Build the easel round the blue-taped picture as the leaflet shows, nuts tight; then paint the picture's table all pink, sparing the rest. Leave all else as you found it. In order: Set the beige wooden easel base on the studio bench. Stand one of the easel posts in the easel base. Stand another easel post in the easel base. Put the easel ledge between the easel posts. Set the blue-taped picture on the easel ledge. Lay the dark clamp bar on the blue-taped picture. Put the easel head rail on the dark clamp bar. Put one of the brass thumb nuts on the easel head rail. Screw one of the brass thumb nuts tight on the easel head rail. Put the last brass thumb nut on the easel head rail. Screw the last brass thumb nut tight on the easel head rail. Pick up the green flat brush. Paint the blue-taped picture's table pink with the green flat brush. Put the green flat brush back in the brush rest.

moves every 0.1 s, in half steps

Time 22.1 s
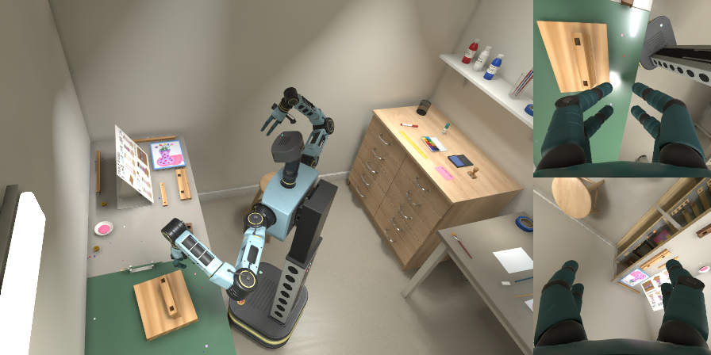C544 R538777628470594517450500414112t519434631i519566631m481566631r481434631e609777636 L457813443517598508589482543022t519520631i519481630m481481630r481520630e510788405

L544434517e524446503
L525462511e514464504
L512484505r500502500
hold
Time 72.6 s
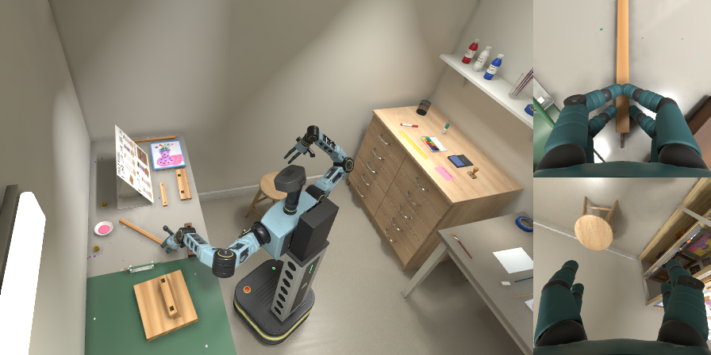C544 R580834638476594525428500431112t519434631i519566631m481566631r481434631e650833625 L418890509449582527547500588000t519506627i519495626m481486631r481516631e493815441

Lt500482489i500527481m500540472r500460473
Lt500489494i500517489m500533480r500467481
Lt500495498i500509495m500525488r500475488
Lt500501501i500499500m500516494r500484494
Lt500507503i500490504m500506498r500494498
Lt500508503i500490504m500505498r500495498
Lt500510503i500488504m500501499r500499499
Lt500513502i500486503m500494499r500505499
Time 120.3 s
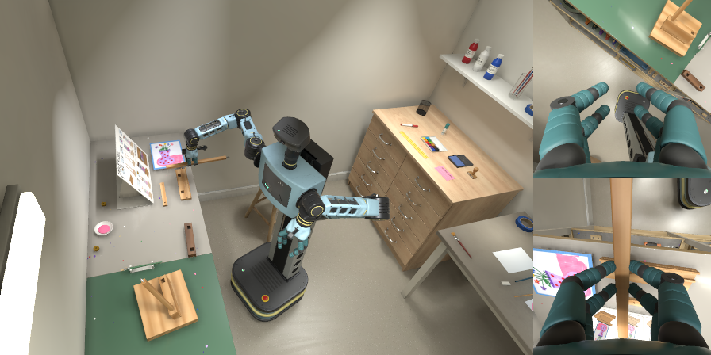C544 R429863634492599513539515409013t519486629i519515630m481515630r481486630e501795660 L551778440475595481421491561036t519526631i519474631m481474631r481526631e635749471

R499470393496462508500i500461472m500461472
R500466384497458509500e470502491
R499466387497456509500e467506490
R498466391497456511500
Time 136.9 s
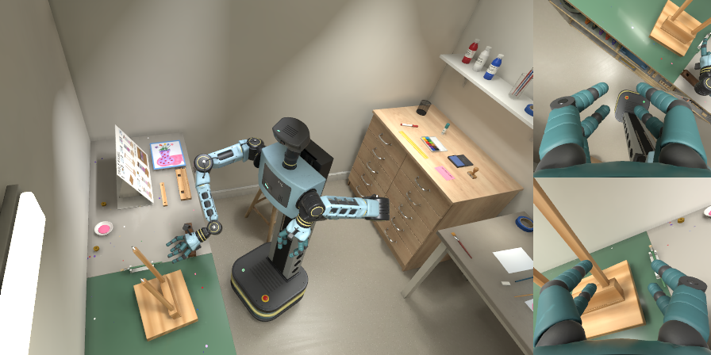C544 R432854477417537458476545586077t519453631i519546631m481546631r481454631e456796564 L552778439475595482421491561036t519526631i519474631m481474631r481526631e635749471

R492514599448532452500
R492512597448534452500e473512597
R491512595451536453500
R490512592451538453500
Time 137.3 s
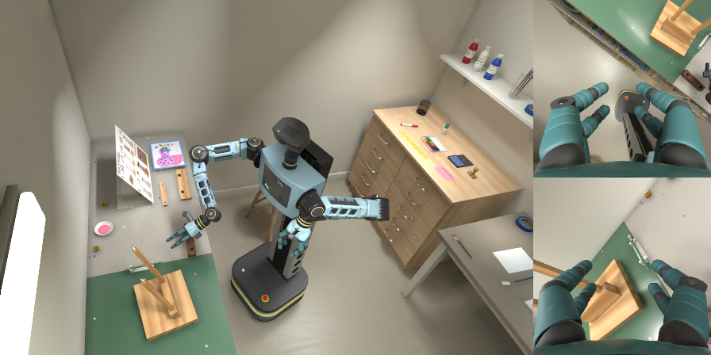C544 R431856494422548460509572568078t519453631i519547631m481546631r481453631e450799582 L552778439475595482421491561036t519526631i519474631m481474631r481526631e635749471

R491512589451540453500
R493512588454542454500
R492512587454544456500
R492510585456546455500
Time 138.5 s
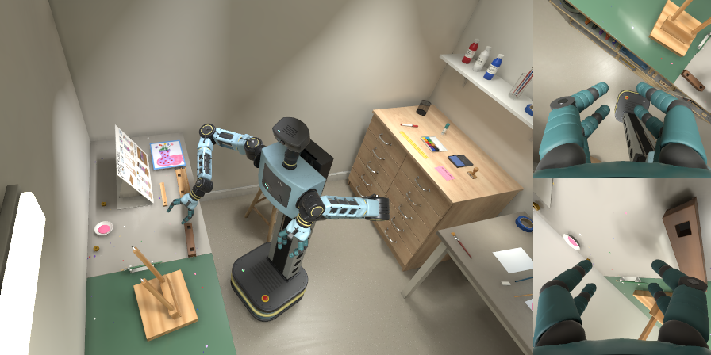C544 R427863538442576471580546461078t519453631i519547631m481546631r481453631e458800628 L551778439475595482421491561036t519526631i519474631m481474631r481526631e635749471

R494510578469558464500
R491510576469560464500
R494510578471560463500
R493510576474562464500
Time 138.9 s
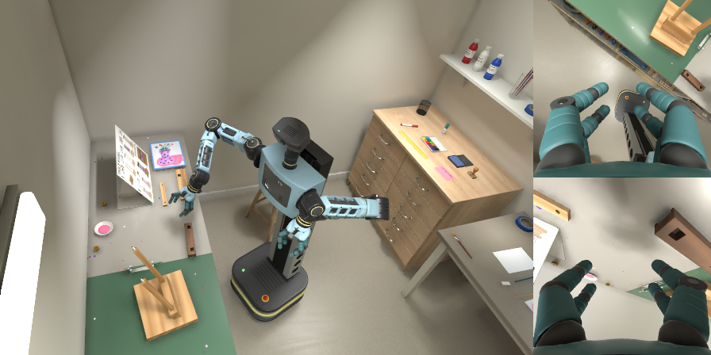C544 R425866552450583475566517427078t519453631i519547631m481546631r481453631e465797638 L551778439475595482421491561036t519526631i519474631m481474631r481526631e635749471

R493510576476562466500
R491510576477564468500
R491510576479566467500
R494510578481566468500
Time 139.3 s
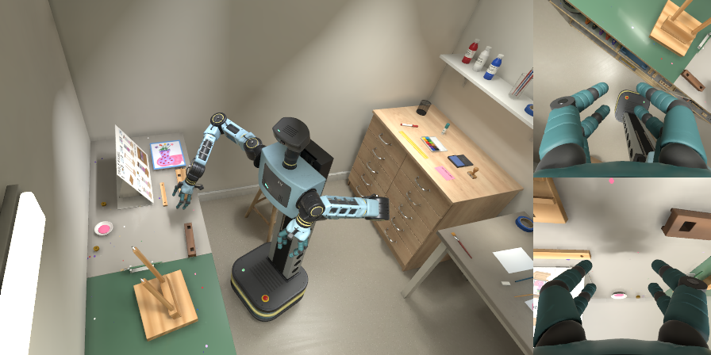C544 R424868566460589480533494406078t519453631i519547631m481546631r481453631e471793645 L551778439475595482421491561036t519526631i519474631m481474631r481526631e635749471

R494510578482566470500
R494510578484568471500
R492510580486570471500
R492510580489570472500e525496519 Le500500500
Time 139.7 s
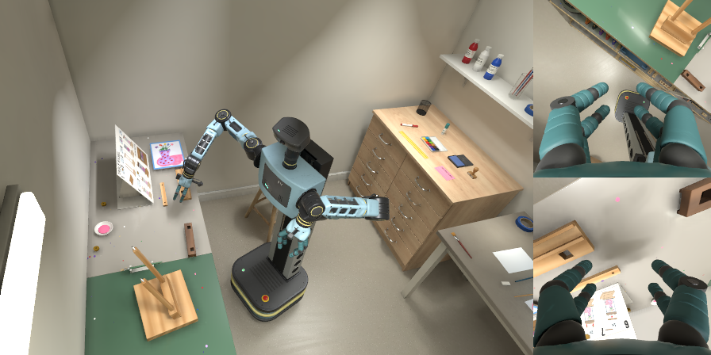C544 R423870580470594485489481402078t519453631i519547631m481546631r481453631e476790649 L551778439475595481421491561036t519526631i519474631m481474631r481526631e635749471

R492510580489570474500
R492510580492570475500
R493510582492572475500
R494510584494572477500
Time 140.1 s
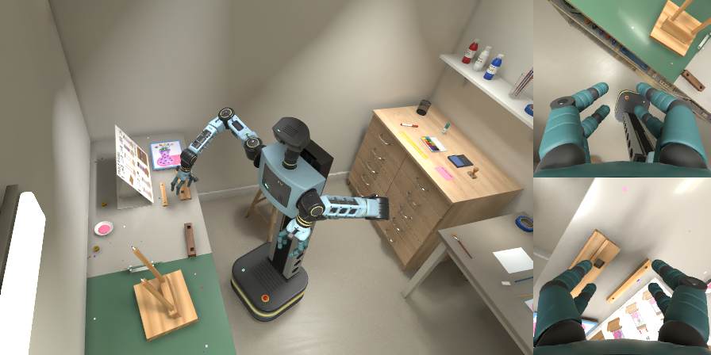C544 R421872594480598491445481419078t519453631i519547631m481547631r481453631e481790652 L551778440475595481421491561036t519526631i519474631m481474631r481526631e635749471

R493510588497572478500
R492512591500572479500
R494510590501570479500
R494508578503560482500
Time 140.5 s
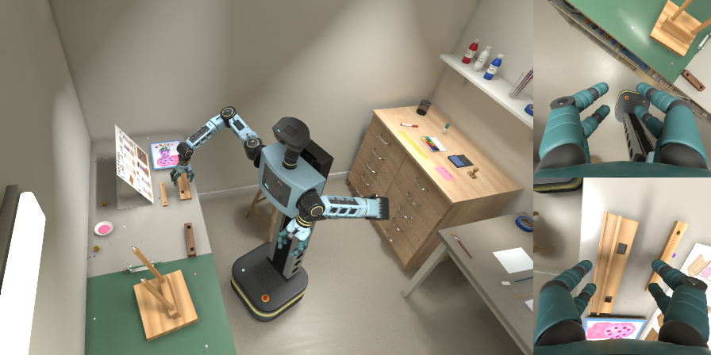C544 R420874611491599496413490451078t519453631i519547631m481547631r481453631e483789653 L551778440475595481421491561036t519526631i519474631m481474631r481526631e635749471

R496506560503544489500
R498504534503526495500
hold
hold
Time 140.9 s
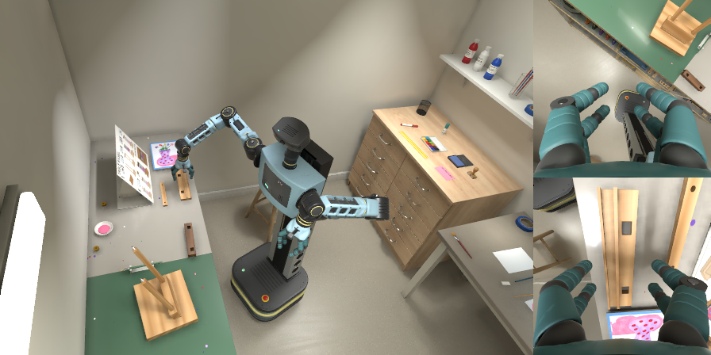C544 R420875619495600498405495470078t519453631i519547631m481547631r481453631e483788653 L551778440475595481421491561036t519526631i519474631m481474631r481526631e635749471

hold
hold
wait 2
R503498497
hold
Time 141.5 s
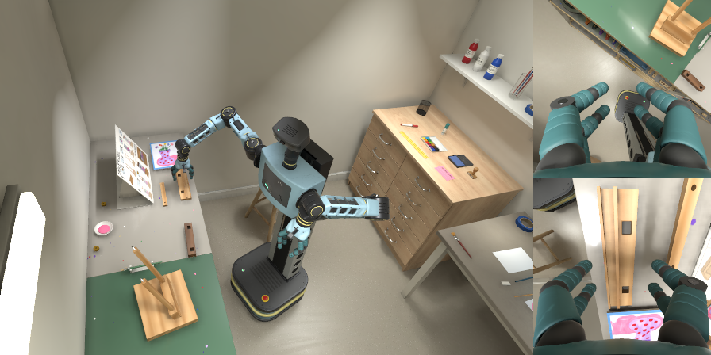C544 R420875618495600498405495470078t519453631i519547631m481547631r481453631e483788653 L551778440475595481421491561036t519526631i519474631m481474631r481526631e635749471

hold
hold
R503512501
R503528501
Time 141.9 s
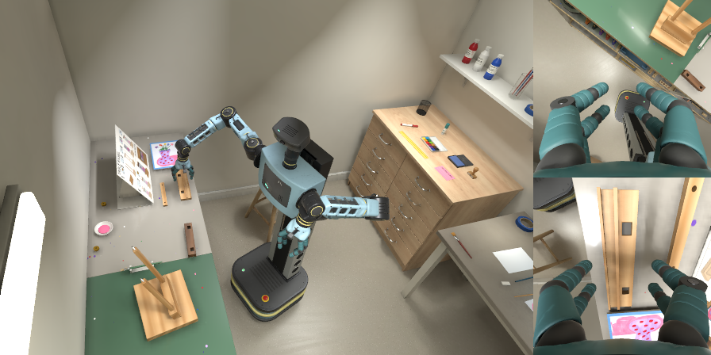C544 R420876618495600498405495470078t519453631i519547631m481547631r481453631e483789653 L551778440475595481421491561036t519526631i519474631m481474631r481526631e635749471

R503544503
R504554501
R504560501
R504560501
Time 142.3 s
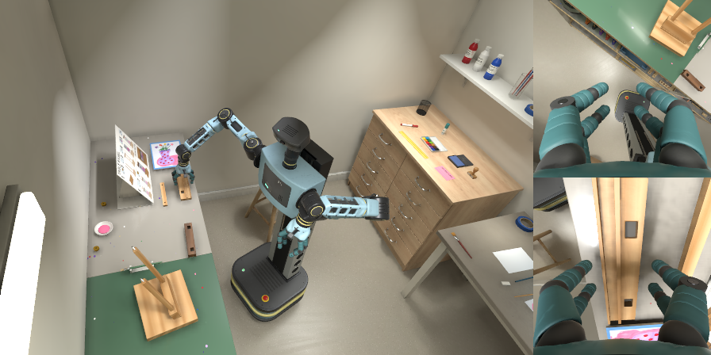C544 R420886618496600498405495470078t519453631i519547631m481547631r481453631e480790651 L551778440475595481421491561036t519526631i519474631m481474631r481526631e635749471

R502548499
R502536499
hold
R503508501
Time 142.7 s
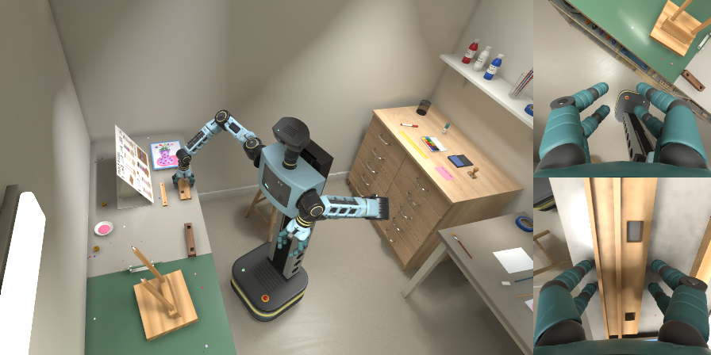C544 R420893618496600498405495470078t519453631i519547631m481547631r481453631e477792649 L551778440475595481421491561036t519526631i519474631m481474631r481526631e635749471

hold
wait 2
Rt500511500i500488500m500488500r500512500
hold
Rt500511500i500488500m500488500r500512500
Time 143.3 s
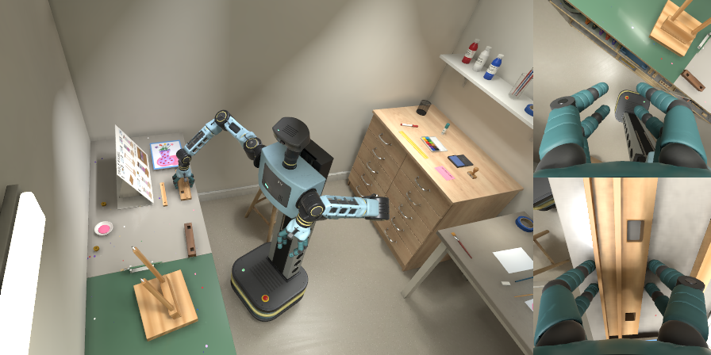C544 R420893618495600498405495470063t519460632i519540631m481539631r481461631e476792649 L551778440475595481421491561036t519526631i519474631m481474631r481526631e635749471

Rt500502500i500496500m500496500r500504500
Rt500512498i500479497m500479497r500521497
Rt500524494i500463489m500463489r500537489
Rt500530491i500455482m500455482r500546482
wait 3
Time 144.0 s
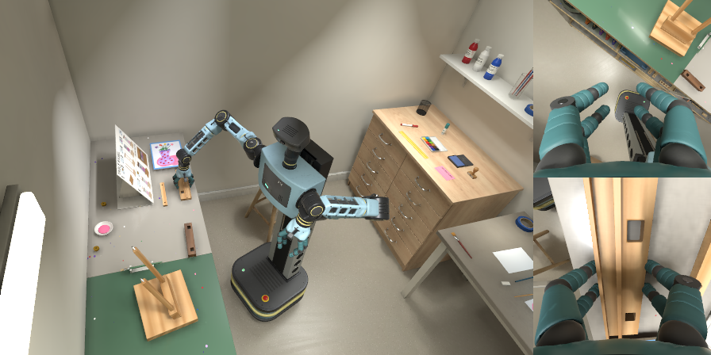C544 R420893619495600499405495470055t519465631i519536631m481536631r481464631e476792649 L551778440475595481421491561036t519526631i519474631m481474631r481526631e635749471

R502468499
R502440499
R502418499e533484525
R503418501e535490522
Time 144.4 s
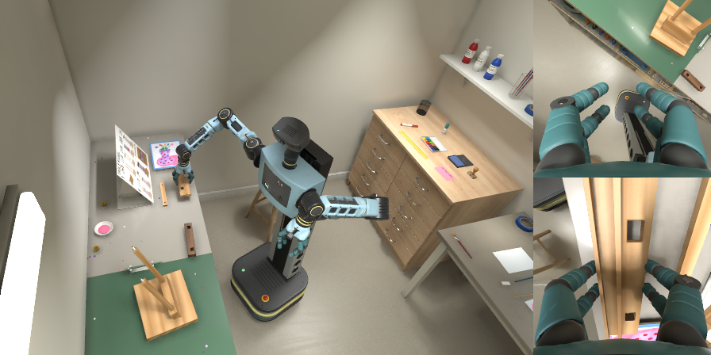C544 R420883619495600498405495470055t519465631i519536631m481536631r481464631e480790651 L551778440476595481421491561036t519526631i519474631m481474631r481526631e635749471

R503442501
R503470501
hold
hold
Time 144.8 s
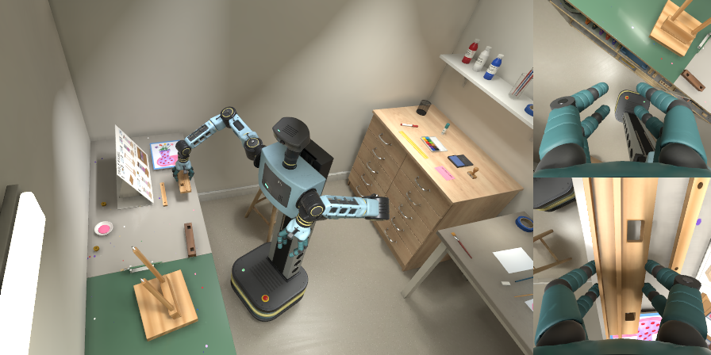C544 R420878619495600498405495470055t519465631i519536631m481536631r481464631e483789653 L551778440476595481421491561036t519526631i519474631m481474631r481526631e635749471

hold
hold
R504492499e500494500 L504494501e500494500
R502482499e500484500 L504484501e500484500
R502470499e500472500 L504472499e500472500
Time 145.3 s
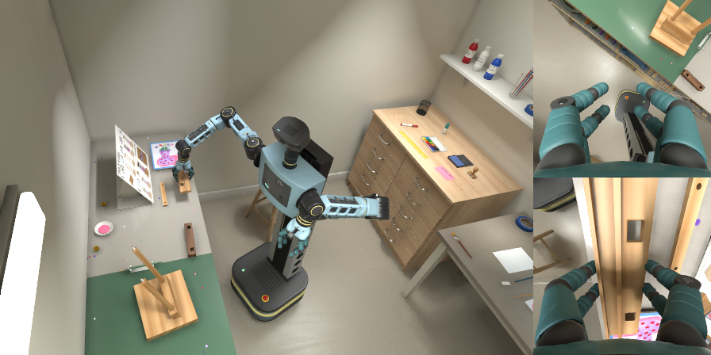C544 R420877619495600498405495470055t519465631i519536631m481536631r481464631e483788653 L551777440476595481421491561036t519526631i519474631m481474631r481526631e635748471

R502460499e500460500 L504462499e500460500
R502448499e500452500 L502452499e500452500
R502438499e503448501 L503440501e498446501
R503434501e505446503 L504436501e496446501
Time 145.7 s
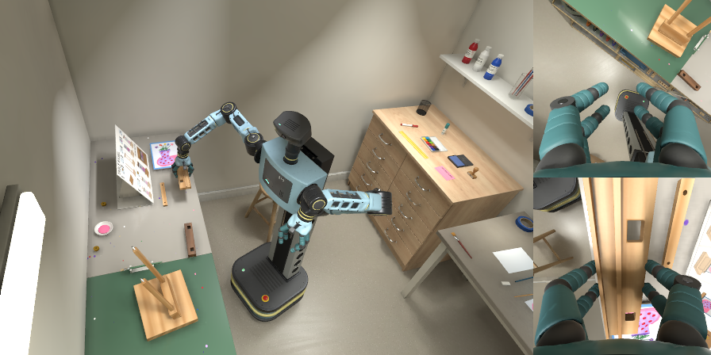C544 R420868618495600498405495470055t519465631i519536631m481536631r481464631e483781653 L551769440475595481421491561036t519526631i519474631m481474631r481526631e635740471

R503440501e505450503 L504442501e498448501
R504446501e503450501 L504448499e500450500
R502448499e500450500 L502450499e500450500
R502450499e500450500 L502452499e500452500
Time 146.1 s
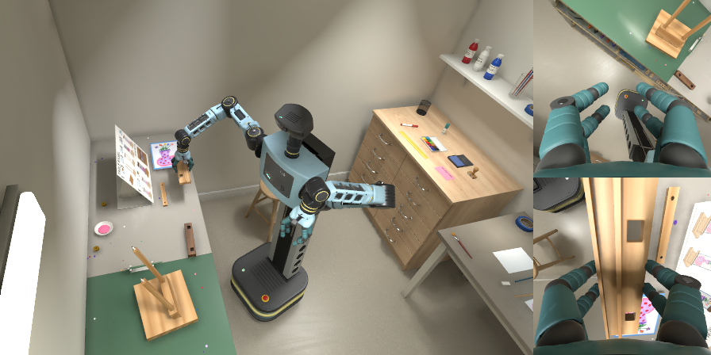C544 R420858619495600498405495470055t519465631i519536631m481536631r481464631e484771654 L551758440475595481421491561036t519526631i519474631m481474631r481526631e634730471

R502452499e500452500 L504454499e500454500
R502452499e500454500 L504456501e502454499
R504450499e500452500 L504452501e502452499
R502446499e500450500 L504450501e500450500
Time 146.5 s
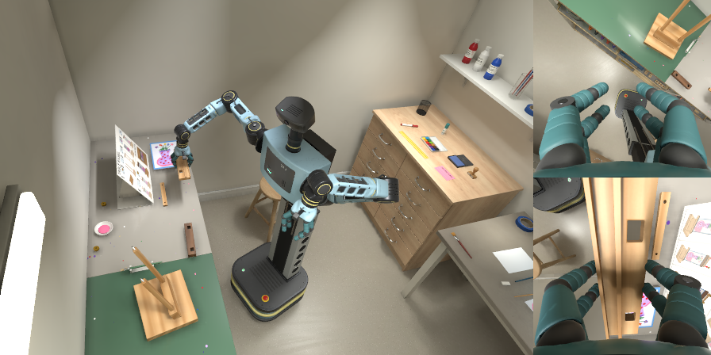C544 R420850619495600498405495470055t519465631i519536631m481536631r481464631e483763654 L551750440475595481421491561036t519526631i519474631m481474631r481526631e635722471

R502448499e500450500 L504452499e500450500
R502448499e500450500 L504452499e500450500
R502448499e500448500 L502450499e500450500
R503448501e500450500 L503450501e500450500
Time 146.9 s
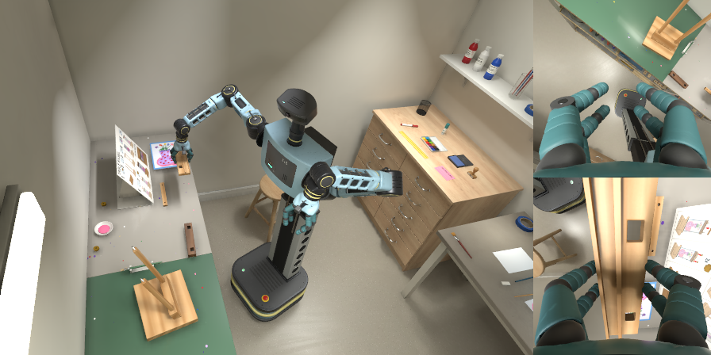C544 R420841618495600498405495470055t519465631i519536631m481536631r481464631e483754653 L551741440475595481421491561036t519526631i519474631m481474631r481526631e634713471

R504448501e503450501 L504450501e500450500
R504448501e501450502 L504450501e500450500
R504446499e500448500 L504450499e500450500
R502446499e500450500 L504450499e500450500
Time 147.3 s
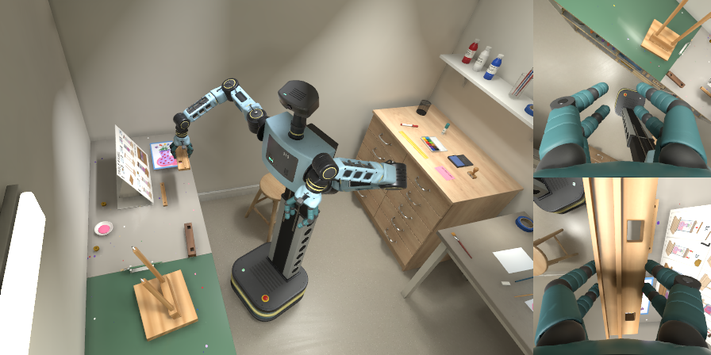C544 R420832619495600498405495470055t519465631i519536631m481536631r481464631e484745654 L551732440475595481421491561036t519526631i519474631m481474631r481526631e634704471

R502450499e500450500 L504452499e500450500
R502456499e497452499 L504458501e502454499
R502466499e495458497 L504468501e504460499
R503478501e497472499 L504480501
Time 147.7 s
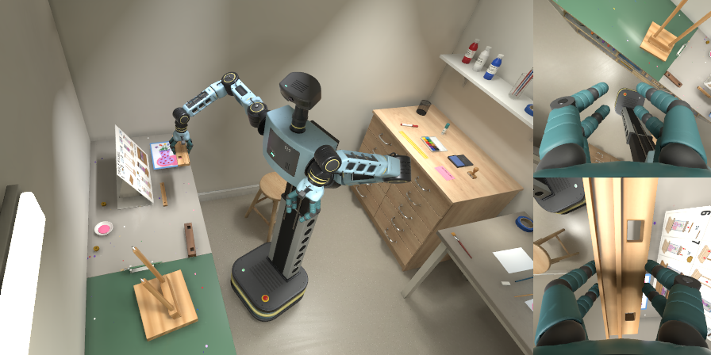C544 R420824618495600498405495470055t519465631i519536631m481536631r481464631e483736653 L551725440476595481421491561036t519526631i519474631m481474631r481526631e635696471

hold
hold
hold
hold
R504496499 B504505504
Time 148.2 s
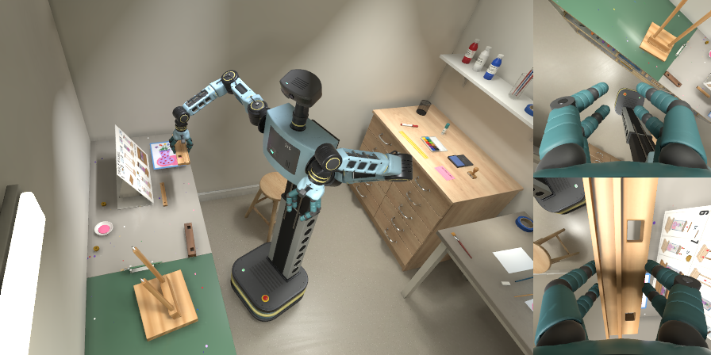C544 R420823619495600498405495470055t519465631i519536631m481536631r481464631e483735653 L551723440475595481421491561036t519526631i519474631m481474631r481526631e635694471

L504500499 B510513511
B518522518
B524530525
B530538531
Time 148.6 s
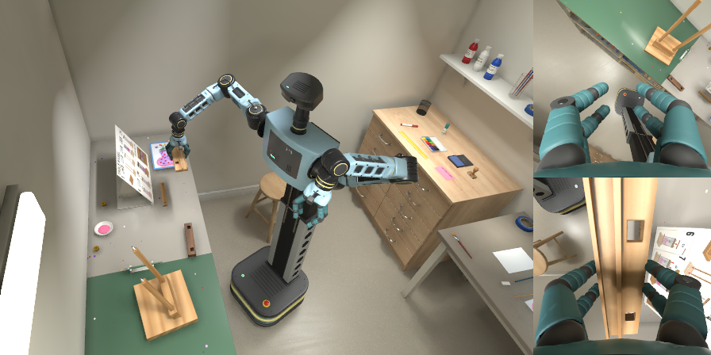C544 R418823602495600497406495466055t519465631i519536631m481536631r481464631e478735638 L557723430476595480418492557036t519526631i519474631m481474631r481526631e639695463

B534545536
B538550539
B539552542
B540553543
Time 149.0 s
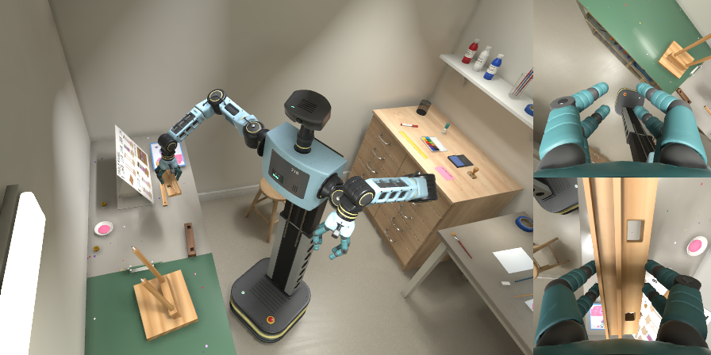C544 R414823556496600498411495455055t519465631i519536631m481536631r481464631e470735601 L573724401479595478412491547036t519526631i519474631m481474631r481526631e650694446

B539552542
B538549540
B534545537
B530539532
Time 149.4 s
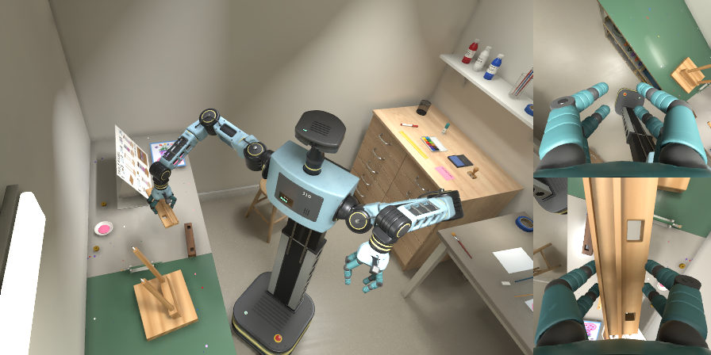C544 R416823511496600497417495445055t519465631i519536631m481536631r481464631e467735563 L593724376482595475407491536036t519526631i519474631m481474631r481526631e664694431

B525532526
B519524520
B511515512
hold
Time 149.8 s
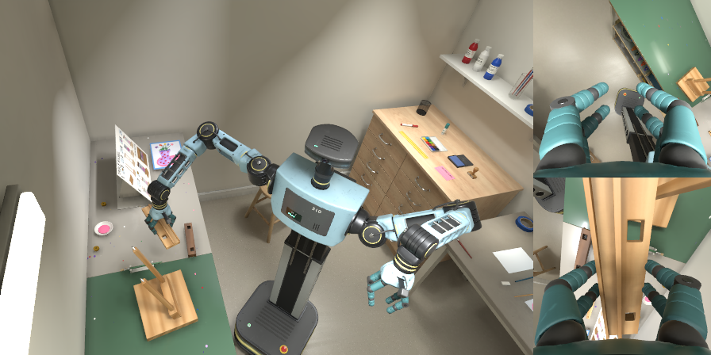C544 R420823487496600497421495439055t519465631i519536631m481536631r481464631e467735543 L605724364483595475405491530036t519526631i519474631m481474631r481526631e672694423

hold
hold
hold
hold
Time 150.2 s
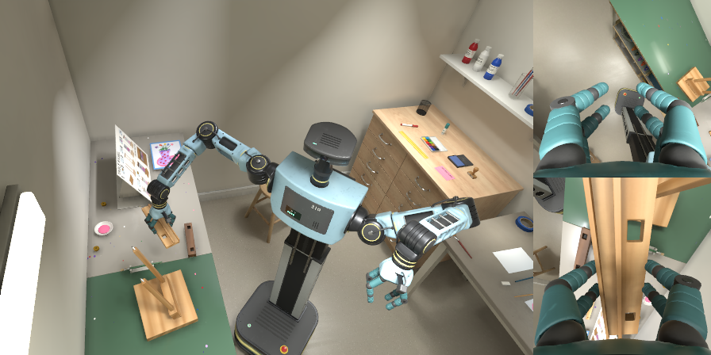C544 R419823489496600497421495440055t519465631i519536631m481536631r481464631e467735543 L604723366483595474405492530036t519526631i519474631m481474631r481526631e672694423

hold
hold
hold
hold
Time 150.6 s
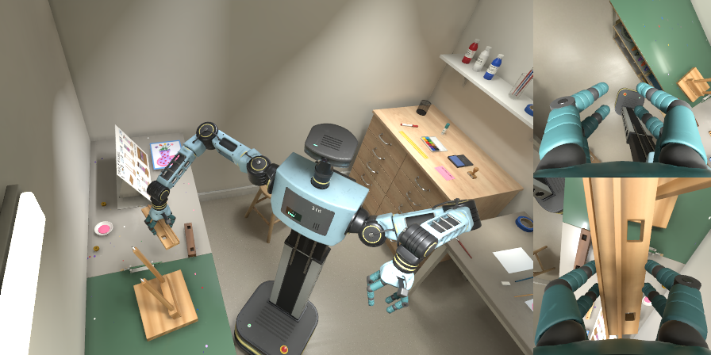C544 R420823488496600497421495439055t519465631i519536631m481536631r481464631e467735542 L604724364483595474405491530036t519526631i519474631m481474631r481526631e672694423

hold
hold
Rt500527493
R504492494
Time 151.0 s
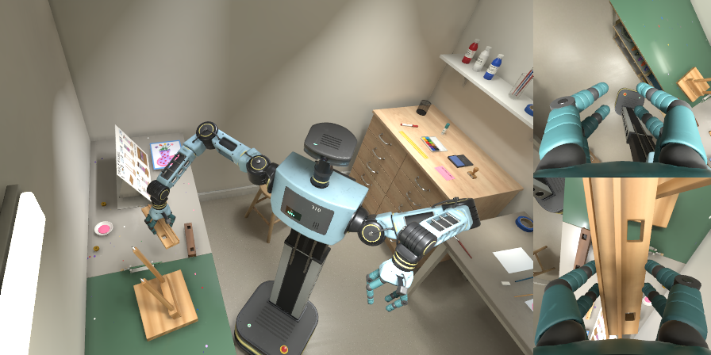C544 R419823489496600497421495440055t519465631i519536631m481536631r481464631e467735542 L604723365483595474405491530036t519526631i519474631m481474631r481526631e672694423

R506474479501502497500
R508452460503504495500
R509428438506508492500
R513414422506510487500
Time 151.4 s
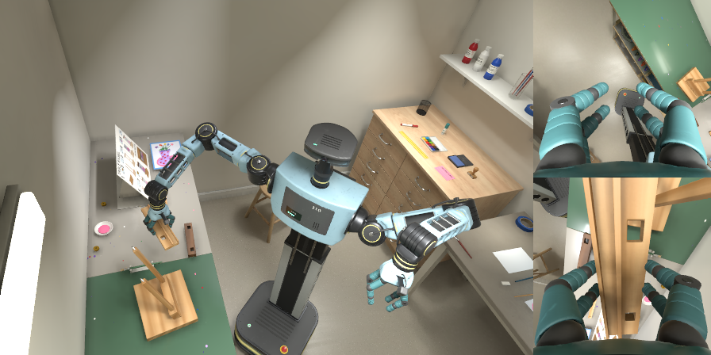C544 R420816482499600498419498441055t519465631i519536631m481536631r481464631e465735540 L604723365483595474405491530036t519526631i519474631m481474631r481526631e672694423

R513406412508512487500
R514404407508512485500
R515406403510512484500
R514408401510514484500
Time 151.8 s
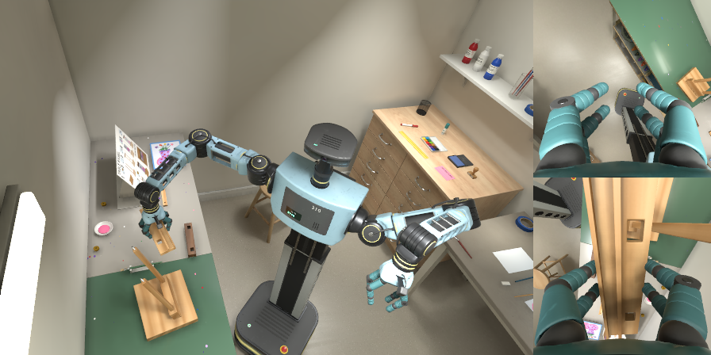C544 R422800466508600503415508448055t519465631i519536631m481536631r481464631e458737530 L604724365483595474405491530036t519526631i519474631m481474631r481526631e672694423

R511414398510514484500
R506420395510512486500
R500432389509510489500e472492370
R491450383508508491500e483488363
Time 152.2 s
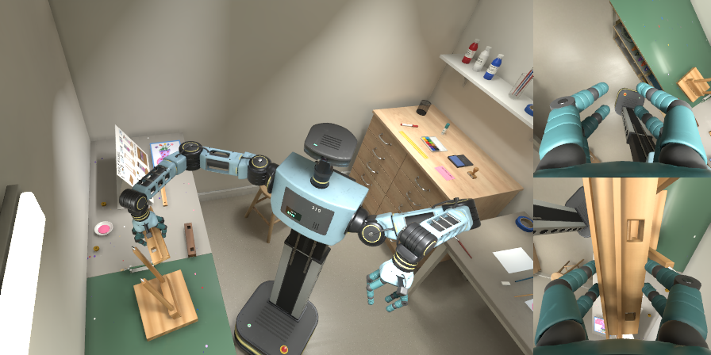C544 R423786447518598508413520456055t519465631i519536631m481536631r481464631e452737509 L604723365483595474405491530036t519526631i519474631m481474631r481526631e672694423

R480480380e495492354
R470506388e508498356
R468524414e517502379
R471530444
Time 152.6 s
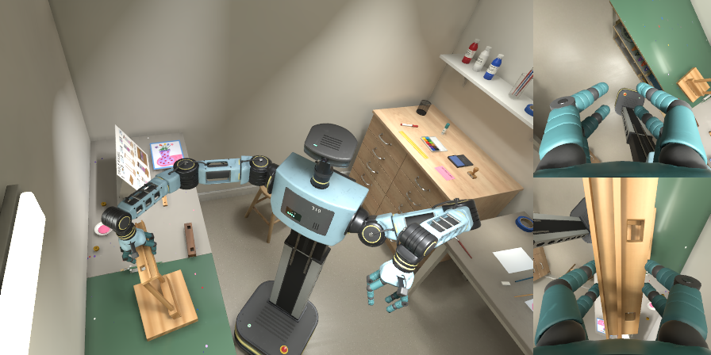C544 R419785427522597510412524458055t519465631i519536631m481536631r481464631e452736484 L604724365483595474405491530036t519526631i519474631m481474631r481526631e672694423

R483522474
R492510494
hold
hold
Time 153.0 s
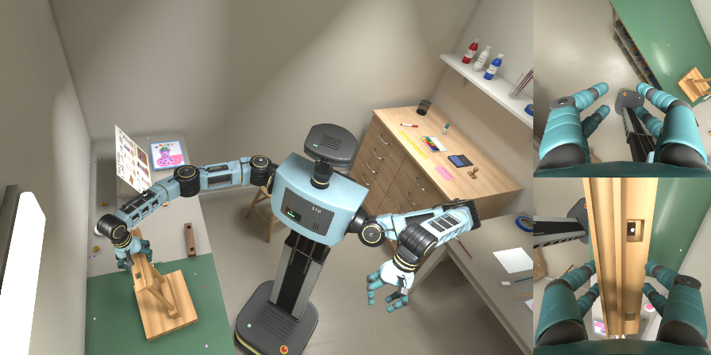C544 R416788424520597510412523458055t519465631i519536631m481536631r481464631e454737478 L604723365483595474405491530036t519526631i519474631m481474631r481526631e672694423

hold
hold
R503500501
R505510503
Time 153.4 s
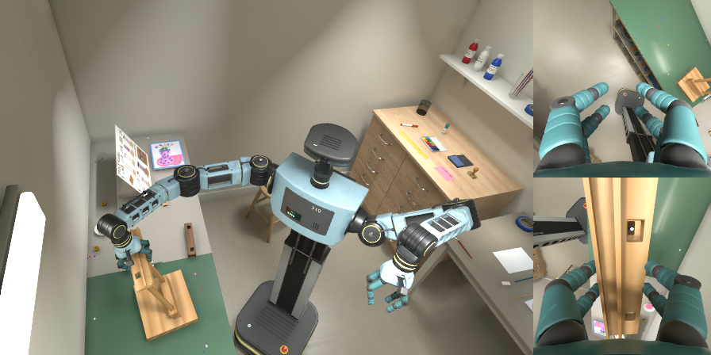C544 R416788424520597510412522458055t519465631i519536631m481536631r481464631e454737478 L604724365483595474405491530036t519526631i519474631m481474631r481526631e672694423

R508520506
R511528507499500503500
R511530507
R508520506
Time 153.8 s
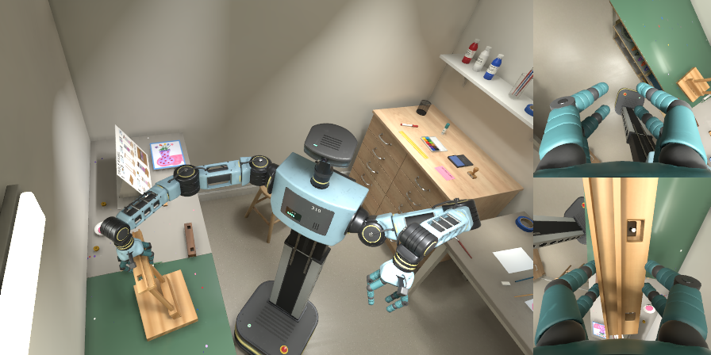C544 R417793424519598509412521458055t519465631i519536631m481536631r481464631e453739480 L604723365483595474405491530036t519526631i519474631m481474631r481526631e672694423

R505508503
hold
R503498501
hold
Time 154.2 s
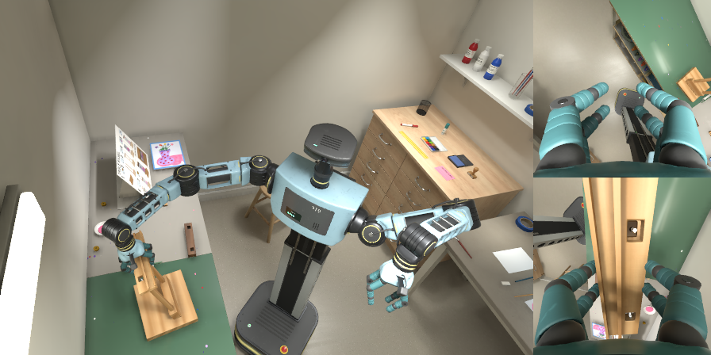C544 R417794424519598509412521458055t519465631i519536631m481536631r481464631e453740481 L604724365483595474405491530036t519526631i519474631m481474631r481526631e672694423

Rt500528492
R503502503
R505506503
R506508504
R506508504
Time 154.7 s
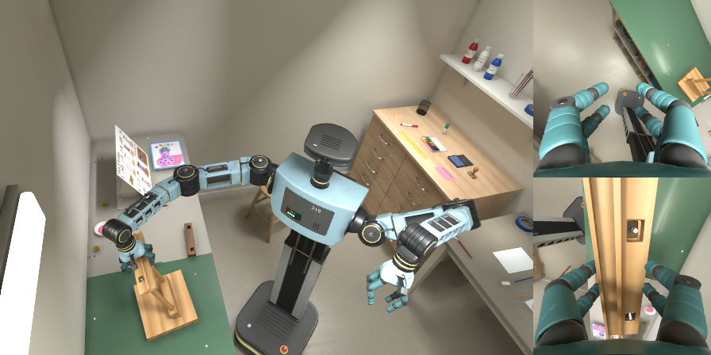C544 R418795425519598509412521458055t519465631i519536631m481536631r481464631e453740481 L604724365483595474405491530036t519526631i519474631m481474631r481526631e672694423

R506508504
R505508503
R505508503
R505508503
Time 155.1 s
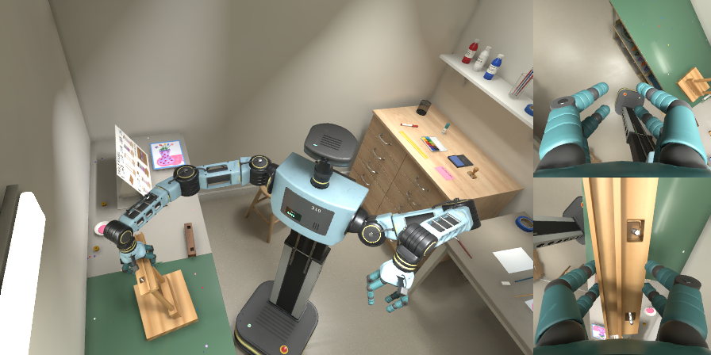C544 R418797425519598509412521458055t519465631i519536631m481536631r481464631e453741482 L604724365483595474405491530036t519526631i519474631m481474631r481526631e672694423

R506508504
R506510504
R506510504
R505508503
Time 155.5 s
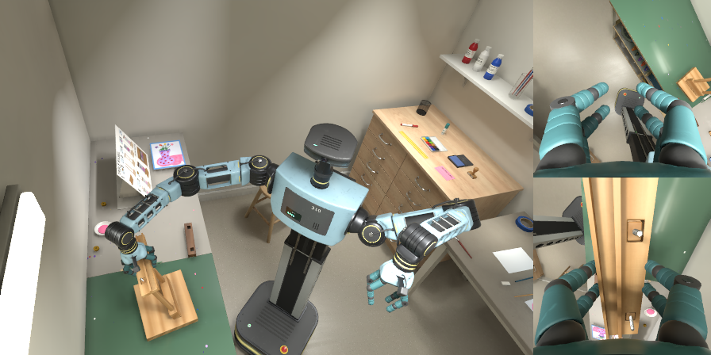C544 R419800425519598509412521458055t519465631i519536631m481536631r481464631e453742483 L604724365483595474405491530036t519526631i519474631m481474631r481526631e672694423

hold
R503500501
hold
hold
R506512504
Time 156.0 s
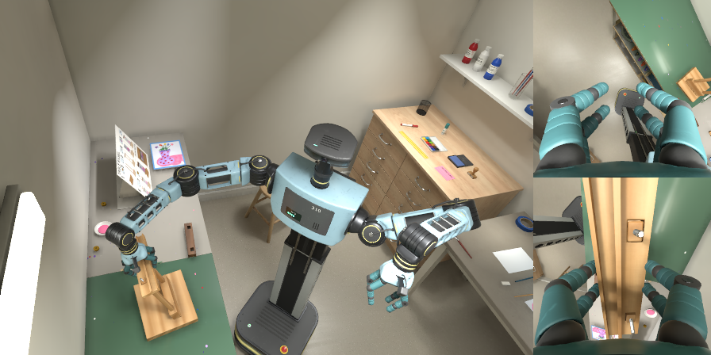C544 R419800425519598509412521458055t519465631i519536631m481536631r481464631e453742483 L604724365483595474405491530036t519526631i519474631m481474631r481526631e672694423

R513536506
R518558509
R520568510
R521570512
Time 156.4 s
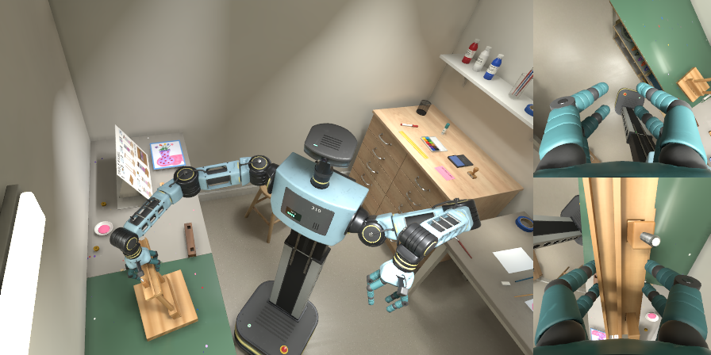C544 R421809426519598509412521458055t519465631i519536631m481536631r481464631e453746485 L604724365483595474405491530036t519526631i519474631m481474631r481526631e672694423

R521570512
R521570512
R520570510
R520568510
